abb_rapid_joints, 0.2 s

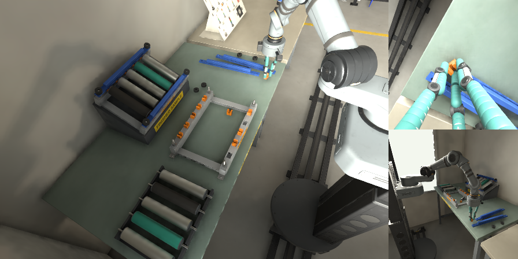R joints 10 42 59 86 -11 39 -49, 478 -362 30, 0 -1 -100, 22 97 -1, 19. Torso joints 865. Base. Camera 329 596 799, 35 -49 -80, -88 -47 -10
MoveAbsJ [9.9,41.7,59.3,86.5,-10.5,39.5,-48.7], vmax, fine, tool0;
g_MoveTo 19.5;
Set_torso [864.7];
Set_base [0.0,0.0,0.0];

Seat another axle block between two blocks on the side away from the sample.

MoveAbsJ [10.1,41.6,56.0,87.6,-11.1,42.0,-49.4], vmax, fine, tool0;
g_MoveTo 12.0;
